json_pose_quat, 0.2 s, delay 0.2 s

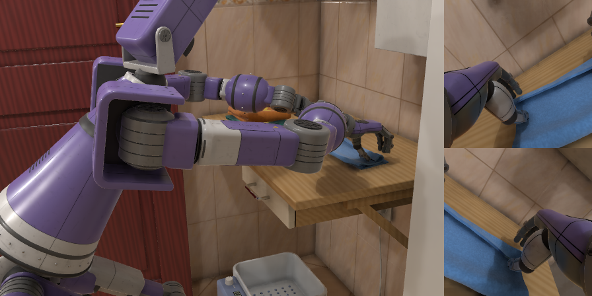R 748 79 812, 43 2 -90, 90 6 43, 34, tips 15 22 124, 21 72 125, 4 71 125, -13 72 122. L 736 275 813, 43 2 -90, -90 -5 -43, 35, tips 15 -22 125, 21 -72 125, 4 -71 125, -12 -72 122. Base. Camera 19 -978 1268, 25 91 -33, 96 -28 -5
{"right": {"position": [0.748, 0.079, 0.812], "rotation": [0.153, 0.668, 0.711, 0.161], "gripper": 0.034, "thumb": [0.015, 0.022, 0.124], "index": [0.021, 0.072, 0.125], "middle": [0.004, 0.071, 0.125], "ring": [-0.013, 0.072, 0.122]}, "left": {"position": [0.736, 0.275, 0.813], "rotation": [0.157, -0.709, 0.670, -0.155], "gripper": 0.035, "thumb": [0.015, -0.022, 0.125], "index": [0.021, -0.072, 0.125], "middle": [0.004, -0.071, 0.125], "ring": [-0.012, -0.072, 0.122]}, "base": [0.000, 0.000, 0.000]}

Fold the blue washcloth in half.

{"right": {"position": [0.753, 0.079, 0.836], "rotation": [0.140, 0.670, 0.714, 0.147], "gripper": 0.039, "thumb": [0.016, 0.019, 0.124], "index": [0.021, 0.073, 0.125], "middle": [0.004, 0.074, 0.126], "ring": [-0.013, 0.073, 0.122]}, "left": {"position": [0.741, 0.276, 0.836], "rotation": [0.143, -0.712, 0.673, -0.141], "gripper": 0.039, "thumb": [0.015, -0.020, 0.125], "index": [0.021, -0.073, 0.125], "middle": [0.004, -0.074, 0.125], "ring": [-0.012, -0.073, 0.122]}}
